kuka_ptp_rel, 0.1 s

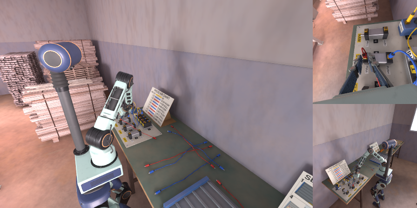R joints -32 42 23 107 60 19 -113, 287 544 87, -16 62 -77, 97 24 0, 21. Torso joints 368. Base. Camera -14 -695 818, 45 78 -43, 86 -50 -2

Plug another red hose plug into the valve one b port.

PTP_REL {A1 -1.15, A2 -2.15, A3 -2.27, A4 0.57, A5 -0.23, A6 2.19, A7 1.03}
GRIP(27.4)
